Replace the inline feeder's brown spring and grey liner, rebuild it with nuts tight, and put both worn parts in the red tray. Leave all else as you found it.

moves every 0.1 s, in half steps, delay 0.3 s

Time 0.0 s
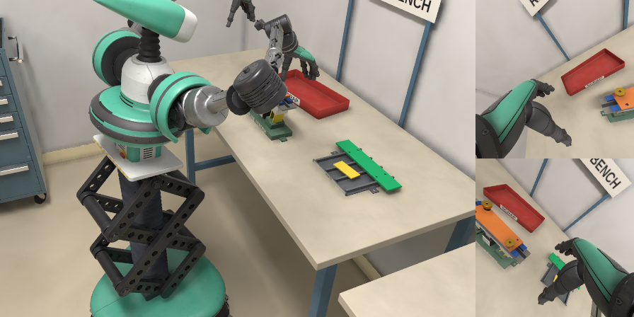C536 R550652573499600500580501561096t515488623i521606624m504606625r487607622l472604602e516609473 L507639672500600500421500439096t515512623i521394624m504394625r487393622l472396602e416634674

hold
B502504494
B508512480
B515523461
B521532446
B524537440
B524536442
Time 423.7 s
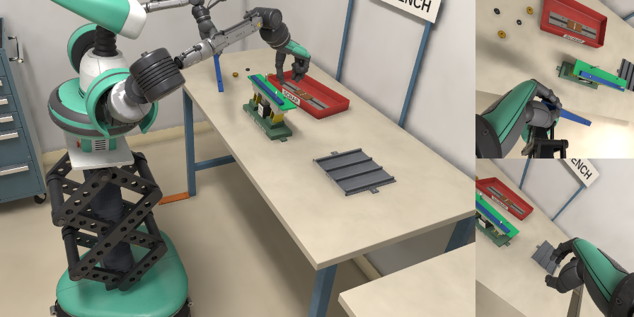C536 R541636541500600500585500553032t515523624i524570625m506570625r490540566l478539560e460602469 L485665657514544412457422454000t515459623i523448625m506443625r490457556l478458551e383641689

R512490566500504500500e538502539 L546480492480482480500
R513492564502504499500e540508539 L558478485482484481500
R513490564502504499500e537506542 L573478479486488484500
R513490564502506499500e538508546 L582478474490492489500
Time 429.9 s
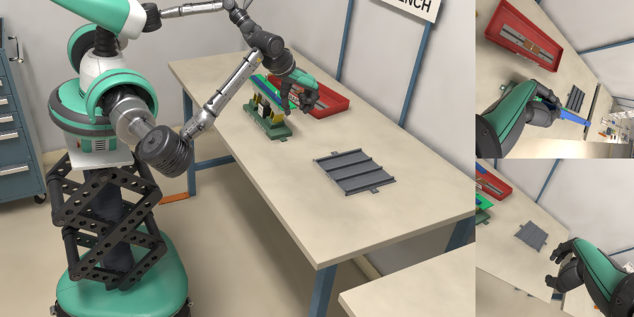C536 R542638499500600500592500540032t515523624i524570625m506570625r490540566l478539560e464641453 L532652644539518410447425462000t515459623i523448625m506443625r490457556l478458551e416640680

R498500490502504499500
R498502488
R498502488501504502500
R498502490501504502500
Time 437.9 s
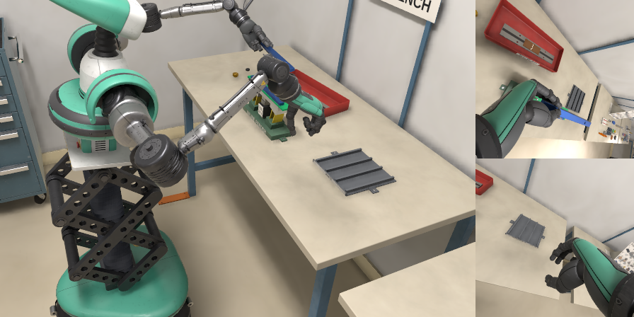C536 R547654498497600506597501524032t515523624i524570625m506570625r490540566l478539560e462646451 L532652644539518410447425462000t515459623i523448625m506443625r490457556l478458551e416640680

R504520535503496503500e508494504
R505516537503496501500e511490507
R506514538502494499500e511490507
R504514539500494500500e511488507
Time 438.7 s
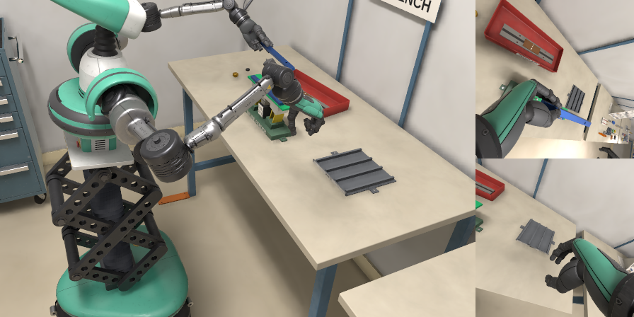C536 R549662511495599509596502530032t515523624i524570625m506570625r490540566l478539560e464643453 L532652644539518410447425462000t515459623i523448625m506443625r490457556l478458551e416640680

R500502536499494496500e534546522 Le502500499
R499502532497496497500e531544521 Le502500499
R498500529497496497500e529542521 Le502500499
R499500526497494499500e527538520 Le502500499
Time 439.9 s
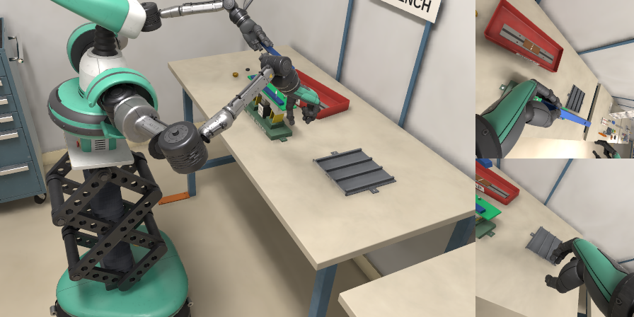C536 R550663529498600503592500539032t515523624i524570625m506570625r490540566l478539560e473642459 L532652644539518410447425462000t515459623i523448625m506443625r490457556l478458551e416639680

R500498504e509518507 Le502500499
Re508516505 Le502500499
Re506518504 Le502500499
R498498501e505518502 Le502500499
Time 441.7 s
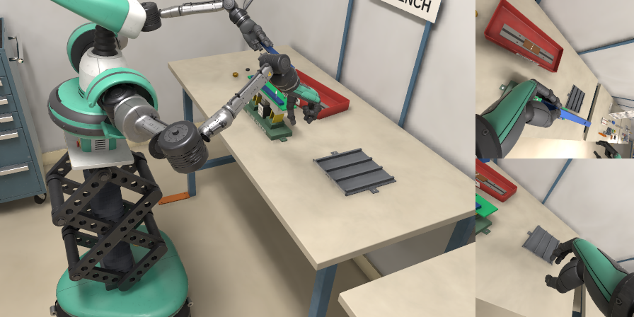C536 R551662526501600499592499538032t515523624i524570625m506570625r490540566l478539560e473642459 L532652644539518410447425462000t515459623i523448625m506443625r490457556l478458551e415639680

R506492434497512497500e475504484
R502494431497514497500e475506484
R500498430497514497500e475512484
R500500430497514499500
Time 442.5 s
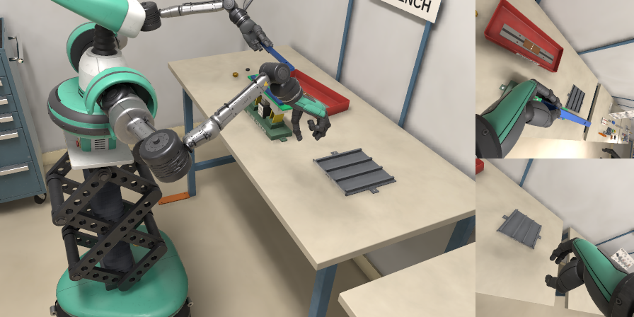C536 R553661501504600493598498522032t515523624i524570625m506570625r490540566l478539560e464643452 L532652644539518410447425462000t515459623i523448625m506443625r490457556l478458551e415639680

R497526463504506505500e493546498 Le502498499
R497532475506504504500e504558505
R498536490508500504500e510572511
R503548508509496507500e517576517
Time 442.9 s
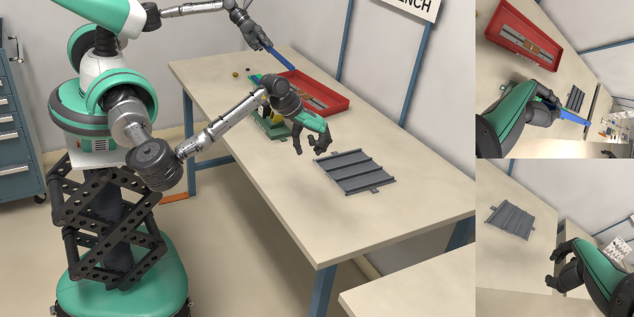C536 R552665489502600494599499514032t515523624i524570625m506570625r490540566l478539560e459648449 L532652644540518410447425462000t515459623i523448625m506443625r490457556l478458551e415640680

R508548527511492507500e526572525
R511544543508490505500e532562529
R512528549505490502500e529544528
R509516552503488501500e529532528
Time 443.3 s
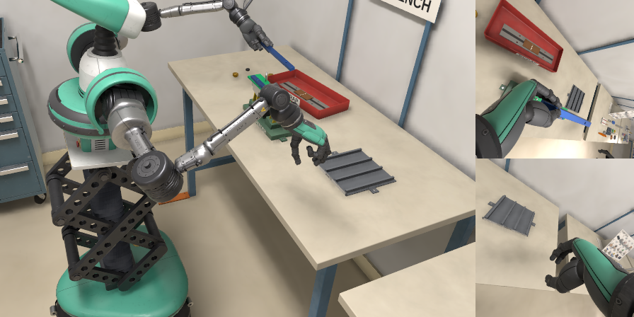C536 R551671487499600498599501513032t515523624i524570625m506570625r490540566l478539560e459656450 L532652644539518410447425462000t515459623i523448625m506443625r490457556l478458551e415639680

R508510557504486500500e530528529
R509504560504486499500e533522531
R509500560502486499500e533516531
R508496561499486498500e533512531
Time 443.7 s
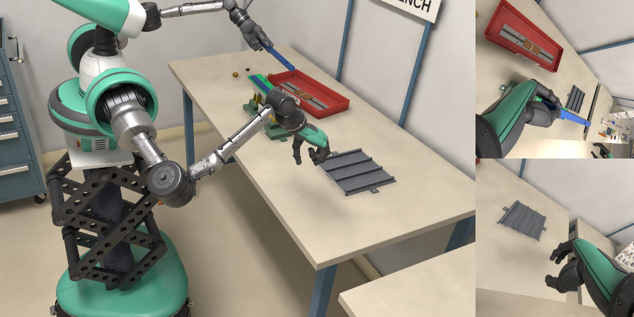C536 R553677498496600502598503521032t515523624i524570625m506570625r490540566l478539560e465667456 L532652644540518410447425462000t515459623i523448625m506443625r490457556l478458551e415639680

R506492557499486496500
R505488554499486496500
R503488548499488496500
R503488542499490498500
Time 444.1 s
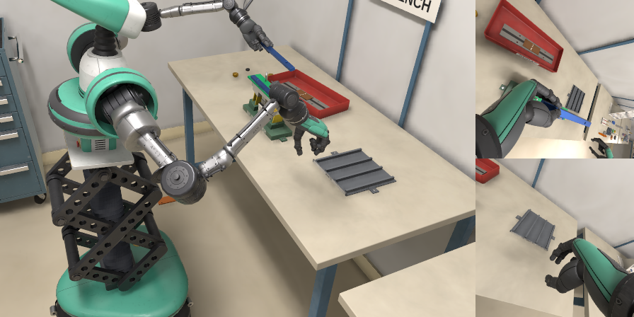C536 R555677511497600502595502531032t515523624i524570625m506570625r490540566l478539560e472670462 L532652644540518410447425462000t515459623i523448625m506443625r490457556l478458551e415639680

R502490533499492498500
R501490525499494498500
R499494515
R501496508499498498500
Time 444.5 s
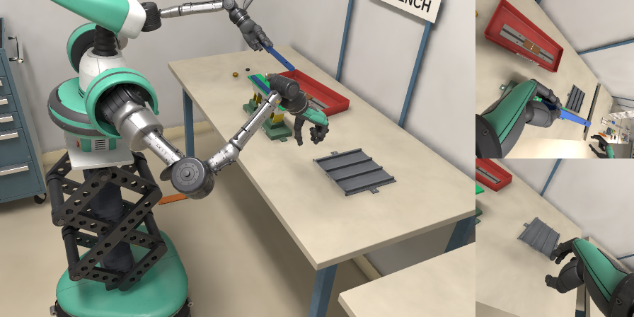C536 R556674520499600501592501539032t515523624i524570625m506570625r490540566l478539560e477671467 L532652644540518410447425462000t515459623i523448625m506443625r490457556l478458551e415639680

R501498502
hold
hold
hold
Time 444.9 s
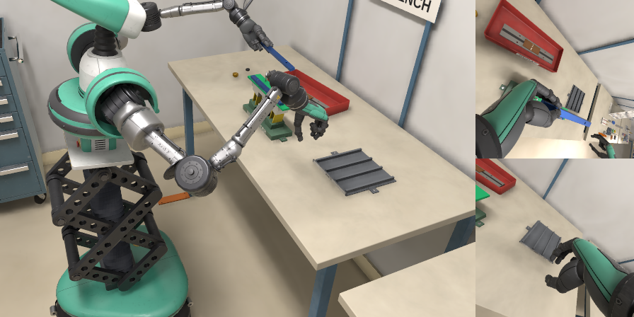C536 R556673523500600500591500541032t515523624i524570625m506570625r490540566l478539560e479671470 L532652644539518410447425462000t515459623i523448625m506443625r490457556l478458551e415639680

hold
R499500496
hold
hold
R499498498
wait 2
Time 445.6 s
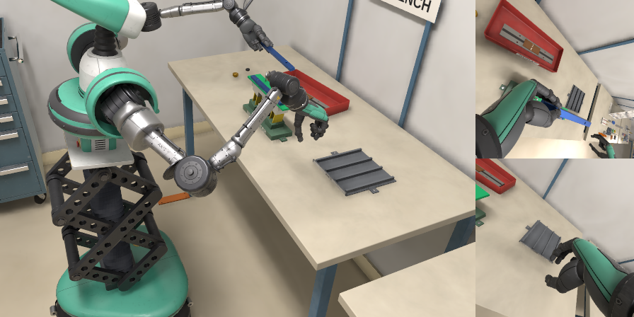C536 R556673523500600500591500541032t515523624i524570625m506570625r490540566l478539560e479671469 L532652644539518410447425462000t515459623i523448625m506443625r490457556l478458551e415639680

R500490511
R500478523
R501460544
R504444563
R506434574
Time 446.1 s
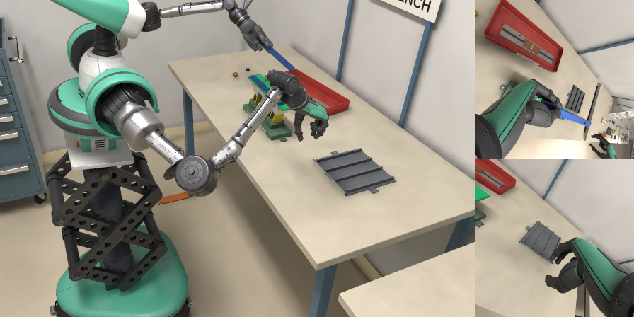C536 R556672524500600500591500541032t515523624i524570625m506570625r490540566l478539560e479671470 L532652644539518410447425462000t515459623i523448625m506443625r490457556l478458551e415639680

R505432577
R503430578
R505430577
R506432579502502499500
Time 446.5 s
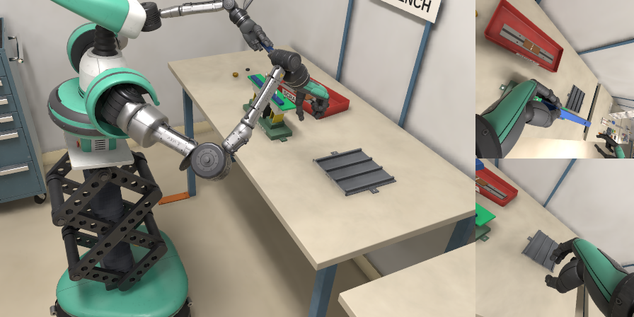C536 R557661537500600500591500541032t515523624i524570625m506570625r490540566l478539560e488668480 L532652644540518410447425462000t515459623i523448625m506443625r490457556l478458551e415639680

R504434580
R498444586500500500500
R491458593
R487472597
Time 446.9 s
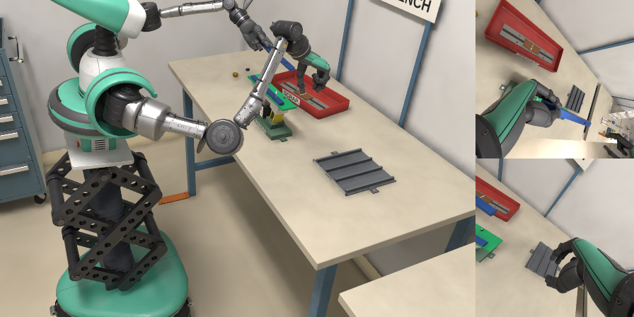C536 R559647553500600500591500540032t515523624i524570625m506570625r490540566l478539560e496659496 L532652644540518410447425462000t515459623i523448625m506443625r490457556l478458551e415639680

R483480598502500499500
R482484601
R482484601
R480486601
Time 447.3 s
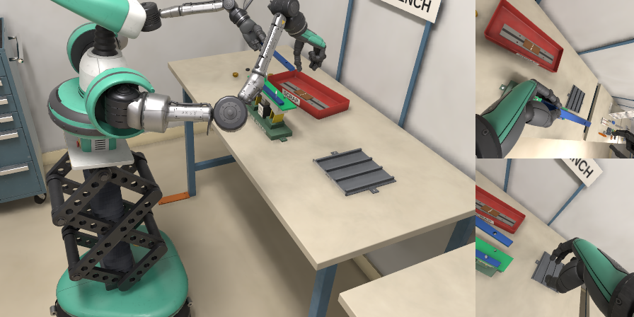C536 R557639572499600500591501541032t515523624i524570625m506570625r490540566l478539560e499650512 L532652644540518410447425462000t515459623i523448625m506443625r490457556l478458551e415639680

R477490600
R470500598e487470556
R462510595e488470543
R459516592e487470535
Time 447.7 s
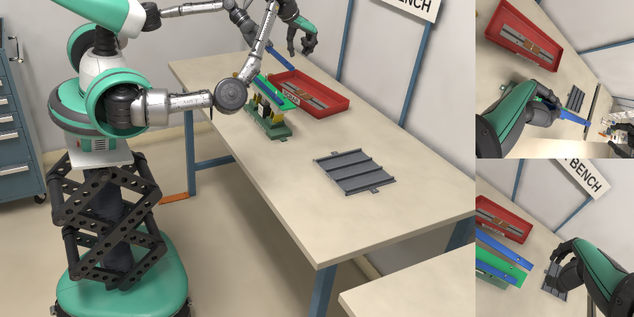C536 R553636593499600500591501541032t515523624i524570625m506570625r490540566l478539560e498644527 L532652644540518410447425462000t515459623i523448625m506443625r490457556l478458551e415639680

R460520589e485470535
R467516574e485480533
R475512554
R485506533
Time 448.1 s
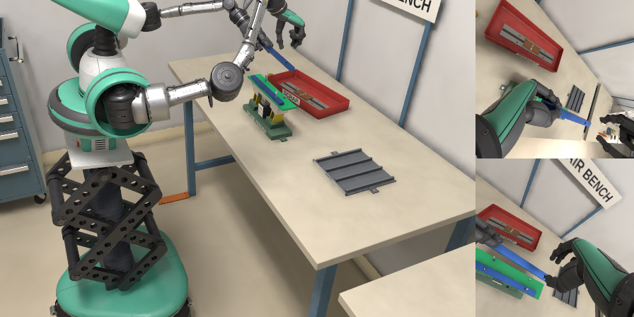C536 R545638613500600500591500541032t515523624i524570625m506570625r490540566l478539560e495638537 L532652644539518410447425462000t515459623i523448625m506443625r490457556l478458551e415639680

R492504518
hold
hold
hold
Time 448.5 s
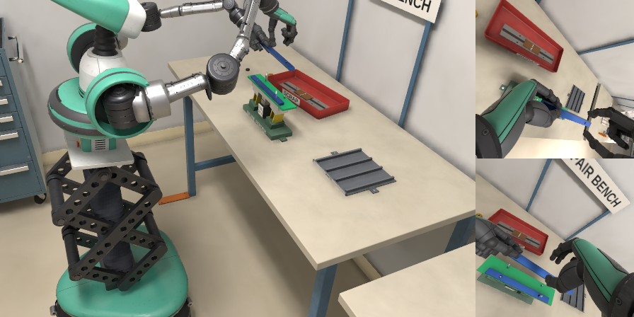C536 R541641623500600500591500540032t515523624i524570625m506570625r490540566l478539560e492635544 L532652644539518410447425462000t515459623i523448625m506443625r490457556l478458551e415639680

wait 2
R496508501 L498498501497500503500
R496516501 L497498499496498506500
R496520501 L499500498495498508500
R496520501 L499500498495498510500
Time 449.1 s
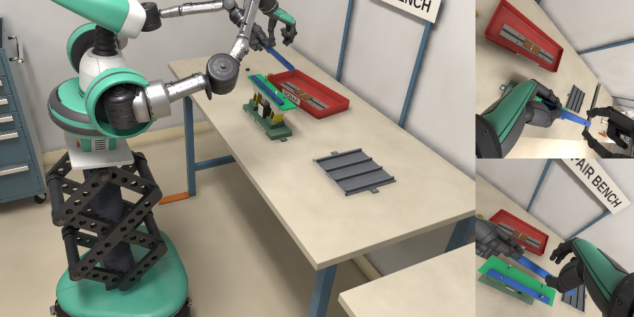C536 R541641624500600500591500541032t515523624i524570625m506570625r490540566l478539560e492635544 L532652644539518410447425462000t515459623i523448625m506443625r490457556l478458551e415639680

R496520501 L500500500495498510500
R496518501498500501500 L498498501495498508500
R497512499 L497500499493498509500
R498508501 L497498499493498511500
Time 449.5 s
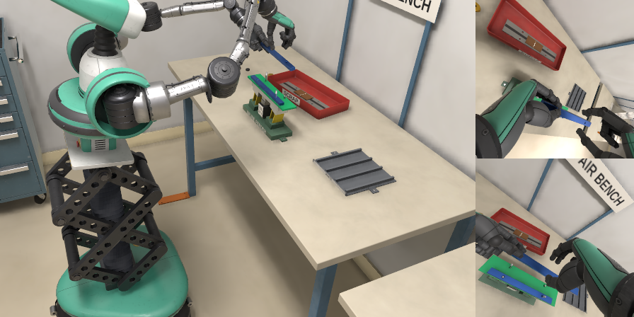C536 R540645624500600500591500541032t515523624i524570625m506570625r490540566l478539560e493638543 L532652644540517410451420464000t515459623i523448625m506443625r490457556l478458551e416639679

R498504501 L499500498495500510500
L499500498495500510500
L500500500495498508500
R499498498 L498498501496498508500
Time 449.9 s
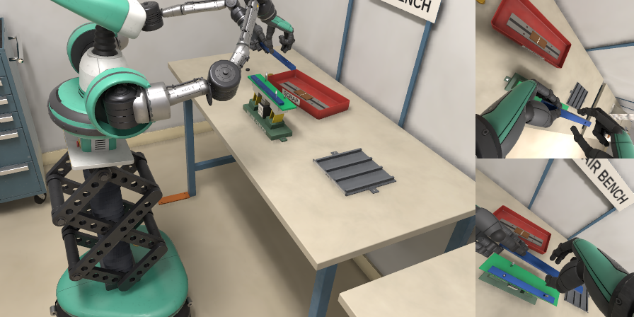C536 R540648624500600500591500541032t515523624i524570625m506570625r490540566l478539560e493640543 L532653644540516410458416466000t515459623i523448625m506443625r490457556l478458551e418638679

L497498499498500505500
L499498498497500503500
L500498500
hold
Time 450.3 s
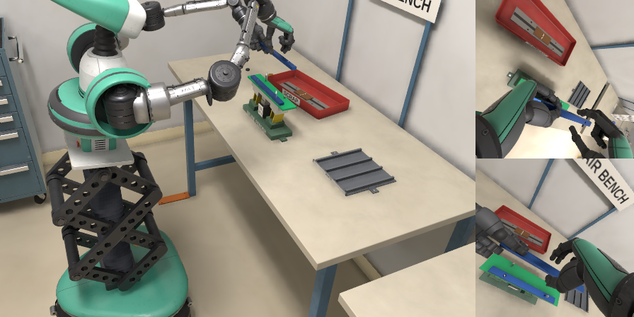C536 R539648624500600500591501541032t515523624i524570625m506570625r490540566l478539560e493640543 L532653644540516410464412468000t515459623i523448625m506443625r490457556l478458551e419638677

hold
hold
hold
R500506500t500502500i500499500m500499500
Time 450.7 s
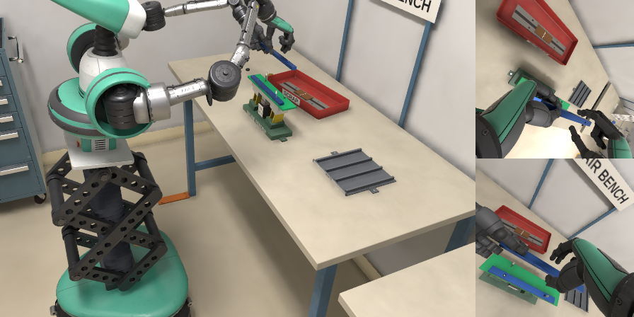C536 R539648624500600500591501541032t515523624i524570625m506570625r490540566l478539560e493640543 L532653644539516409465411469000t515459623i523448625m506443625r490457556l478458551e420638677

R500514500500498500500t500508498i500496499m500497499r500500499l501501498
R500518500t500502500i500499500m500499500r500499500l501500500
R502514499501498497500t501508498i500496499m500496499r500500499l500500498
R500510500t500499500i500501500m501500500r500500501l500500501
R500506500t501507498i500496499m500496499r500501498l500500499
Rt499495502i500502501m500501501r500500501l500500501
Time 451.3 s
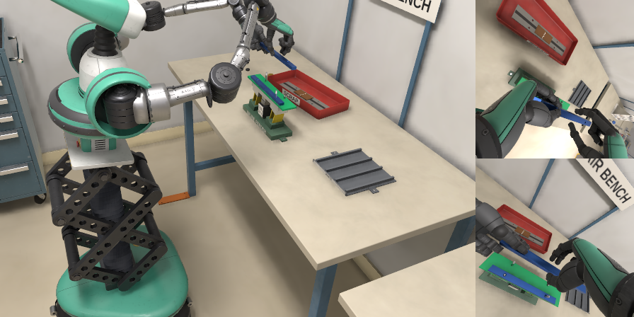C536 R540650624500600500591501541025t515528623i524568625m506568625r490540565l479539559e494642542 L532653644539516409465411469000t515459623i523448625m506443625r490457556l478458551e420638677

hold
R497500499t499494502
Rt500498500m500501500
hold
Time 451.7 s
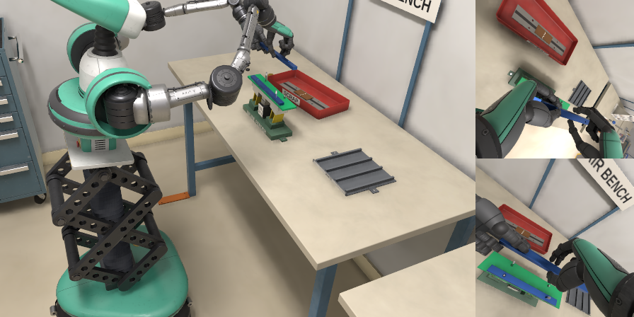C536 R540652624501600500591499542021t516530623i524566625m506566624r490540565l479539559e494643542 L532653644539516409465411469000t515459623i523448625m506443625r490457556l478458551e420638677

R500498500t500505500i500497500m500497500
Rt500506500i500495500m500495500
Ri500495500
Rt500505500i500495500m500495500
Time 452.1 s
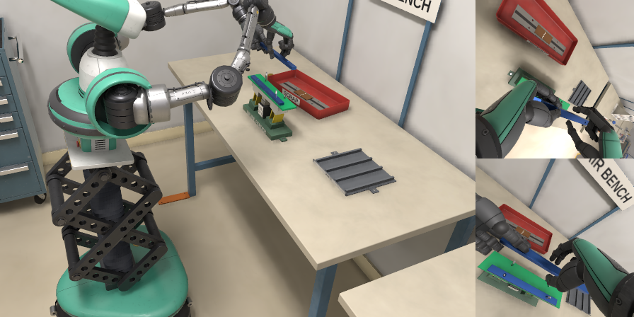C536 R540652624501600500591499542028t515525624i524568625m506568625r490540566l478539560e494643541 L532653644539516409465411469000t515459623i523448625m506443625r490457556l478458551e420638677

Rt500503500i500495500m500495500
Rt500500499i500494500m500495500
Ri500496500m500501500
Rt501511497i499497498m500497498r500500499l501500499
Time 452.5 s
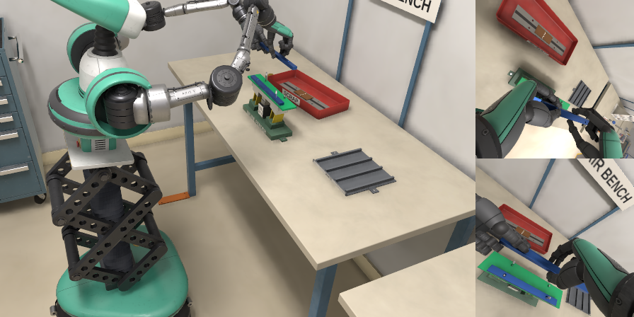C536 R540652624501600500591499542016t515531625i524562626m506562625r490540566l478539560e494643542 L532653644539516409465411469000t515459623i523448625m506443625r490457556l478458551e420638677

Rt502519495i499495497m500495497r500500497l501500497
Rt502524493i498492497m499491496
Rt502521493i499490497r500500497l501500497
Rm499490496r500500497l501500497
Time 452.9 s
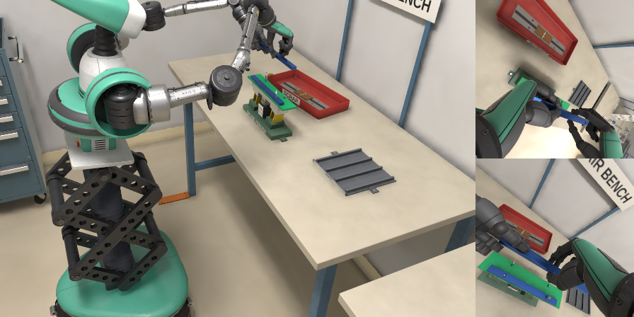C536 R540652624501600500591499542014t515531624i524560625m506561625r490540566l479539559e494643542 L532653644539516409465411469000t515459623i523448625m506443625r490457556l478458551e420638677

hold
Ri498490496r500500497l500500498
Rr500500497l500500498
Lt500479491i499506498m499521487
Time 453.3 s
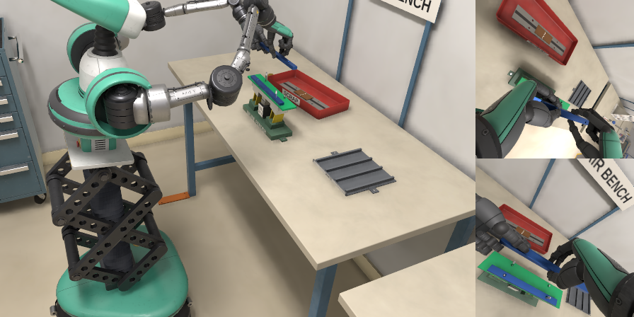C536 R540652624501600500591499542013t515533624i524560625m506561625r490540562l479539555e494643542 L532653644539516409465411469000t515459623i523448625m506443625r490457556l478458551e420638677

Lt500493497i500502499m500508496
Rr500501498l500501499 Lt500501500i500499500m500499500
Lt500501500i499498500
Lt500502500i500498500m500498500
Rr499501499l500501499 Lt500502500i500498500m500498500
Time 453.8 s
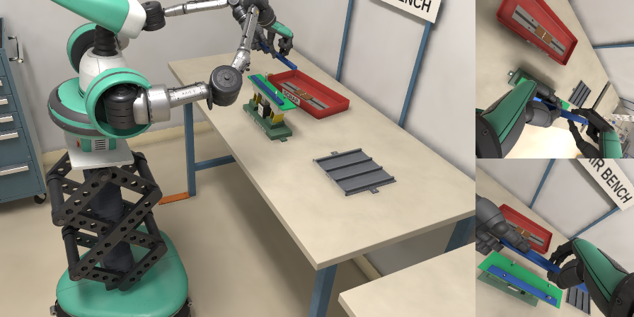C536 R540652624501600500591499542013t514533624i524560625m506561625r490540559l479539553e494643542 L532653644539516409465411469000t515459623i524448625m506443625r490457556l478458551e420638677

Lt499506500i500493500m500494499r500501501l500501501
Lt499514501i501486500m500488499r500502504l500500503
Rr500502499l500501499 Lt500517501i499482500m500485500l501502505
Lt500512501i500489500m501492500r500501507l500501503
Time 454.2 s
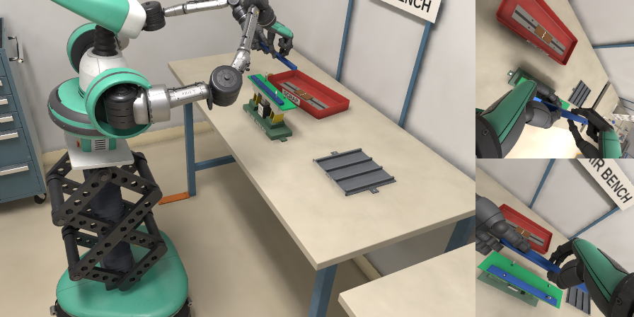C536 R540652624501600500591499542013t514533624i524560625m506561625r490541557l479540552e494643541 L532652644539516409465411470004t515461623i524445625m506441626r490457556l478458551e420638677

Li499496500m501498500l501502504
Lt500501500r500500504
Lr500500502l501501503
Lr500500502
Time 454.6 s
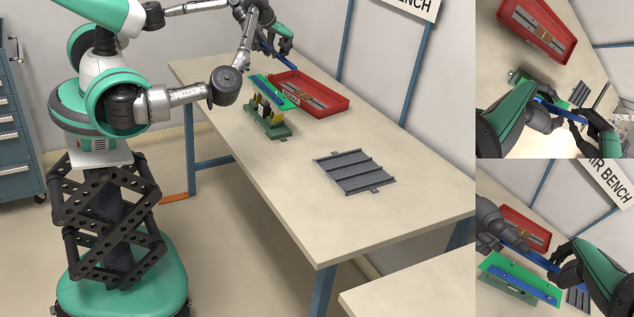C536 R540652624501600500591499542013t514533624i524560625m506561625r490543556l478542551e494643542 L532653644539516409465411470035t515477624i524428625m506426625r490459561l478460556e420638677

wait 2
L491500516
L483500534
L475500554502500499500
L472500562
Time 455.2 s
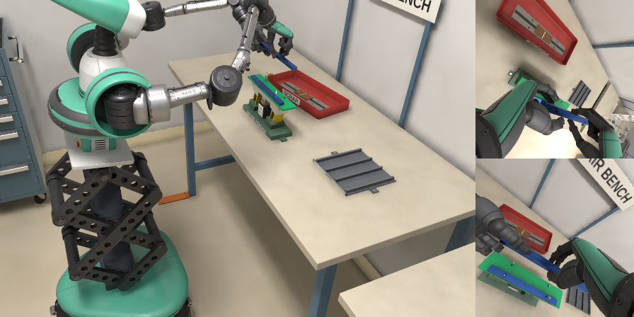C536 R540652624501600500591499542013t514533624i524560625m506561625r490543556l478542551e494643542 L532653644539516409465411470035t515478624i523428625m507428625r490459566l479461559e420638677

L467500567e473498514
L462498565
L456496561
L452500556
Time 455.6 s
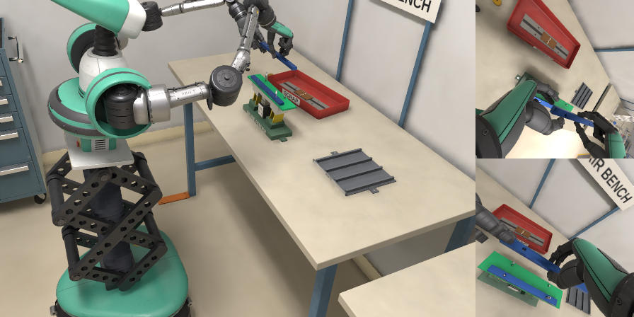C536 R540652624501600500591499542013t514533624i524560625m506561625r490543556l478542551e494643542 L528653653539516410465412469035t515478624i523428625m507428625r490459566l479461559e416639680

L459500545
L469498533
L479498518
L489498510
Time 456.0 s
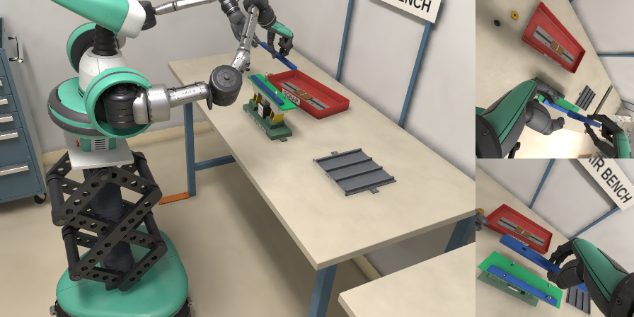C536 R540652624501600500591499542013t514533624i524560625m506561625r490543556l478542551e494643541 L519653666539516410465412469035t515478624i523428625m507428625r490459566l479461559e409639683

hold
Rt503519494m500489495
hold
hold
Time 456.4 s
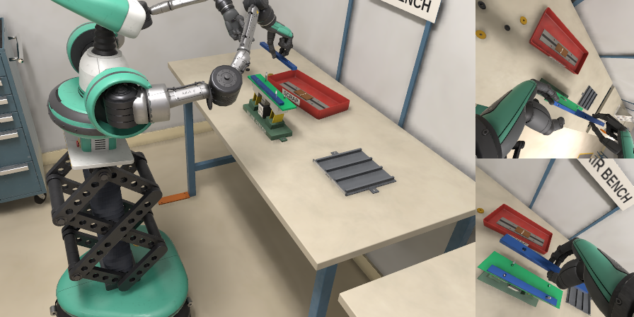C536 R540652624501600500591499542013t514533624i524560625m506561625r490543556l478542551e494643541 L514653671539516410465412469035t515478624i523428625m507428625r490459566l479461559e405640685

hold
R499518498
R499542498501502502500
R501572497501504502500
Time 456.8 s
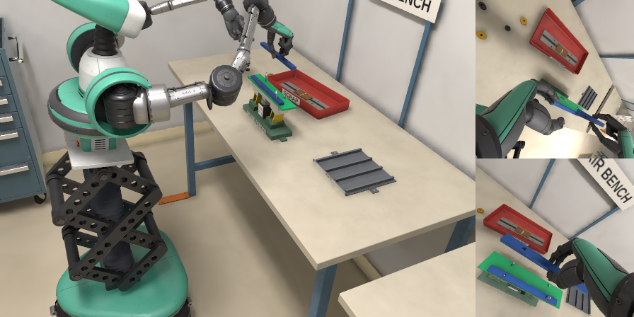C536 R540652624501600500591499542013t515532625i524560625m506560625r490543556l478542551e494643541 L514653671539516410465412469035t515478624i523428625m507428625r490459566l479461559e405640684

R501584497500506500500
R499576498e506536483
R499554498e504526488
R500530500e502514493
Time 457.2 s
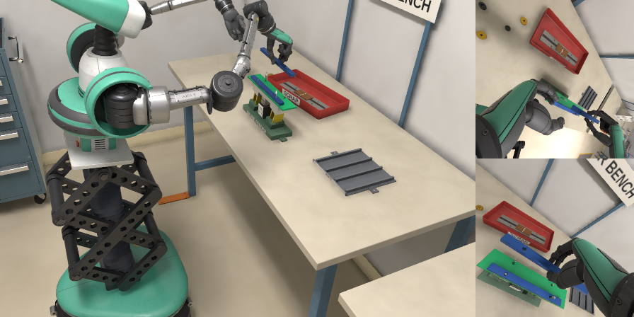C536 R540660624500600500591500541013t515532625i524560625m506560625r490543556l478542551e495648540 L514653671539516410465412469035t515478624i523428625m507428625r490459566l479461559e405640684

R498514501t501520493m499491496
R499504498
R499500498
hold
